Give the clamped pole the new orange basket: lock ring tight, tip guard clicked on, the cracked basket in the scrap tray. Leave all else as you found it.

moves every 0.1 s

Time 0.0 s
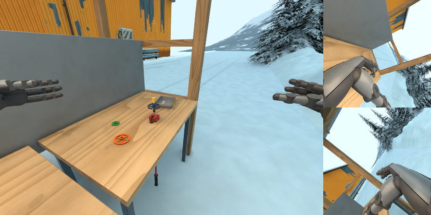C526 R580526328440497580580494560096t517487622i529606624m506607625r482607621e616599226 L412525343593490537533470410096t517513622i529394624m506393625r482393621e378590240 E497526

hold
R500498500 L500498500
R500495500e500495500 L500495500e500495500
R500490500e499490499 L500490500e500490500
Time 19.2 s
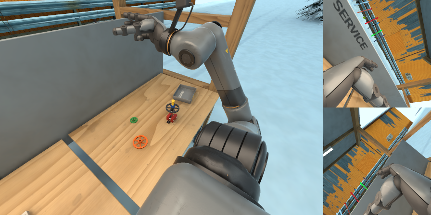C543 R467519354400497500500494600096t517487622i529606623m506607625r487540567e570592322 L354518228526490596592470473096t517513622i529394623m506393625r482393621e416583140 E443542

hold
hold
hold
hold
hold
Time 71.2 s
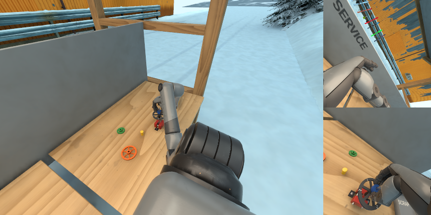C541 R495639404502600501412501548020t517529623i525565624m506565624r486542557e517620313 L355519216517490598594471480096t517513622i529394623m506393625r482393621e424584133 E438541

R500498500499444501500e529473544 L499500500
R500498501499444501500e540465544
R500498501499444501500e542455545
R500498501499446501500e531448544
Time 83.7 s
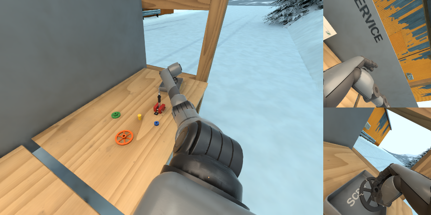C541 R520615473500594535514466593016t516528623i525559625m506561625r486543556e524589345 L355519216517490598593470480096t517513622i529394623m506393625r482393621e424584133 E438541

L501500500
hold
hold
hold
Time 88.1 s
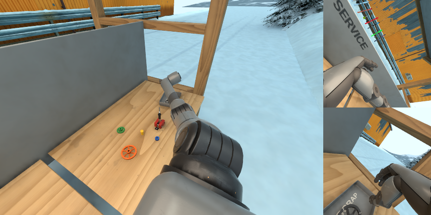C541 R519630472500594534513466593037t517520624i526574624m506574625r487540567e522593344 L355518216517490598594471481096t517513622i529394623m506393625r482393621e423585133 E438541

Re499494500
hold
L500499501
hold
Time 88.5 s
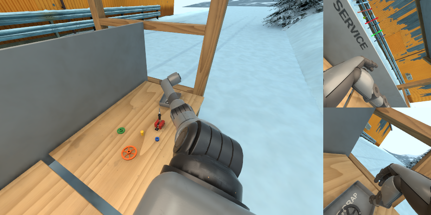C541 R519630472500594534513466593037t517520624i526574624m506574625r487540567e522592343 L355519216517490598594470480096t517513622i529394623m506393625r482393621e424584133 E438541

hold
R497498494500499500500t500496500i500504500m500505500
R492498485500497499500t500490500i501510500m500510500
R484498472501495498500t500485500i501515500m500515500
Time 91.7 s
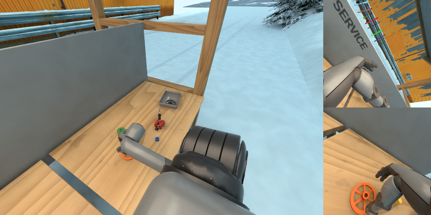C541 R449658352500600500430500571079t516499624i528594625m506595625r487540567e541624288 L355519216517490598594470480096t517513622i529394623m506393625r482393621e424584133 E438541

hold
R500506498t500501500i500496500m500497500
R500513495t500507500i499491500m500492500
R501521493t500510500i499487500m500488500
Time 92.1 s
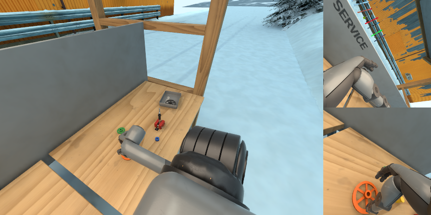C541 R449662351500600500430500571069t517503624i527588625m506589625r487540567e542624287 L355519216517490598594470480096t517513622i529394623m506393625r482393621e424584133 E438541

R501526492t500510500i499487500m500488500
R500522495t500509500i499488500m500488500
R500514498t500509500i499488500m500488500
Rt500509500i499488500m500488500
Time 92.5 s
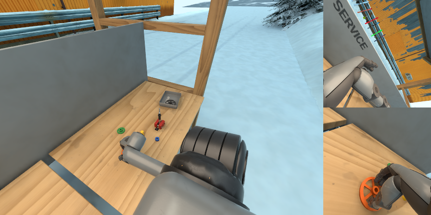C541 R449670349499600500430500571043t516513624i526572625m506574625r487540567e542625284 L355519216517490598594470480096t517513622i529394623m506393625r482393621e424584133 E438541

R501502500t500509500i499488500m500488500
Rt500510500i499488500m500487500
Rt500511500i499495500m500489500
Rt500512500i499494500m500494500
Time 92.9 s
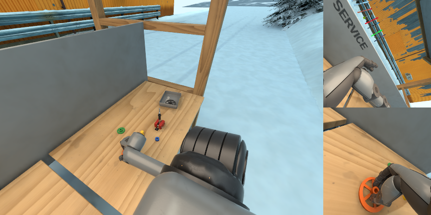C541 R450670349500600500430500571019t516525624i525560625m506560625r487540567e542625284 L355519216517490598594470480096t517513622i529394623m506393625r482393621e424584133 E438541

Rt500512500i500497500m500497500
Rt501504498i500497499m500497498r500500499
Rt501507497i500495498m500493496r500500497
R500499500
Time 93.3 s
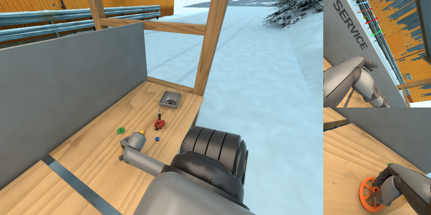C541 R450670349500600500430500571016t517526624i525558625m506559625r487540565e542625284 L355519216517490598594470480096t517513622i529394623m506393625r482393621e424584133 E438541

R500492501m500495498r500500497
R502484503t501511498i500495499m500493498r500500497
R511474511503500502500r500500497
R521467520507501505500
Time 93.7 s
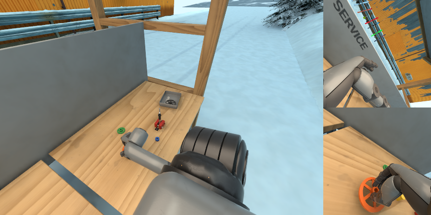C541 R453662353497600503430496572015t517526624i524558625m506559625r487540561e544624285 L355519216517490598593470480096t517513622i529394623m506393625r482393621e424584133 E438541

R527465525510501508500r500500497
R529466527513501509500
R529466528515501509500
R529465529514501507500t501513497i500494498m500493497r500501498
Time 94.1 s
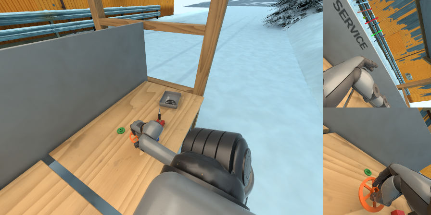C541 R464647365485596523433473570015t517526624i524558625m506559625r487540559e555620282 L355519216517490598594471480096t517513622i529394623m506393625r482393621e424584133 E438541

R528464530510502502500t500511497i500495498
R528464531505502499500
R528466534498502496500r500501499
R529470536492502493500
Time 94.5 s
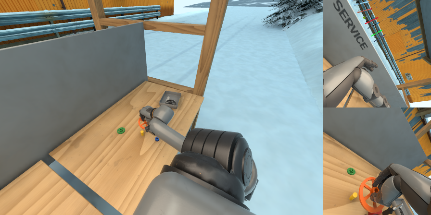C541 R476633378487595528435471570015t516526624i524557624m506559625r487542557e564614290 L355519216517490598593470480096t517513622i529394623m506393625r482393621e424584133 E438541

R530475538488501492500t501513497r500501499
R531482539485501493500t502514496i500494498m500492496
R532489539485501494500t502515496
R531494537487501496500
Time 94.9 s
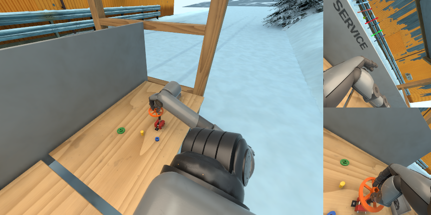C541 R491625396499600505434495575015t517527624i524557624m506558625r486543556e567604310 L355519216517490598594470480096t517513622i529394623m506393625r482393621e424584133 E438541

R524497527492501498500m500492497
R515498517497501499500
R507500508
R502499502t501510498i500496499m500494498
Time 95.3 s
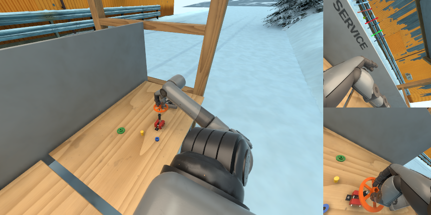C541 R497625402500600500434500575015t517527624i524558624m506559625r486543556e566600316 L355519216517490598594470480096t517513622i529394623m506393625r482393621e424584133 E438541

R500500499500500500500m500494497
hold
R500500500
R499500501
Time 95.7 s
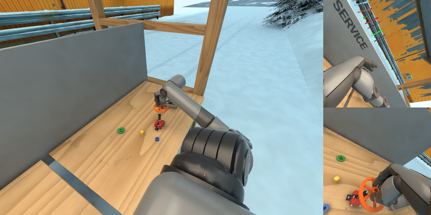C541 R497625402500600500434500575015t517526624i524558625m506558625r486543556e566600316 L355519216517490598594470480096t517513622i529394623m506393625r482393621e424584133 E438541

R497501503500500501500
R495503505
R494505505500500501500
R496506505500500501500
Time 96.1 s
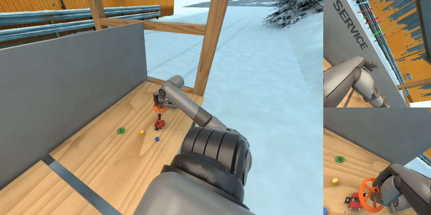C541 R495626404499600500434499575015t517526624i524558625m506558625r486543556e565601317 L355519216517490598594470480096t517513622i529394623m506393625r482393621e424584133 E438541

R497505503
R499505501
R500508500
R500513500
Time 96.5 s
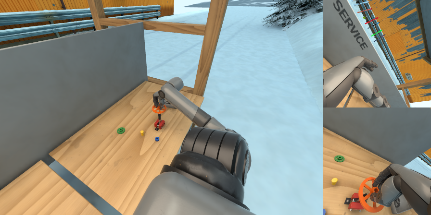C541 R495630405498600500434499575015t517526624i524558625m506558625r486543556e564602317 L355519216517490598594470480096t517513622i529394623m506393625r482393621e424584133 E438541

R500518500
R500523500
R500525500
R500523500
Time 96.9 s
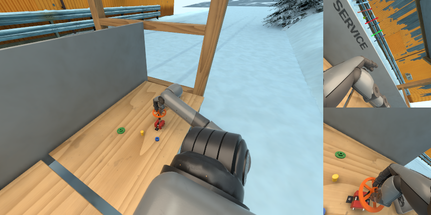C541 R494639405498600500434499575015t517526624i524558625m506558625r486543556e563604315 L355519216517490598594470480096t517513622i529394623m506393625r482393621e424584133 E438541

R500518500
R500512499
hold
R500502500
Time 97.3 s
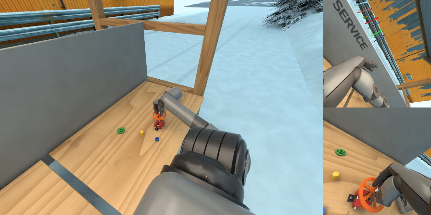C541 R494644405498600500434499575015t517526624i524557625m506558625r486543556e562605314 L355519216517490598594470480096t517513622i529394623m506393625r482393621e424584133 E438541

R500501500t500512497i500495498m500493497
Rt500514496
Rt500511498i500496499m500494498
R500501500500499500500t500504500i500499500m500498500
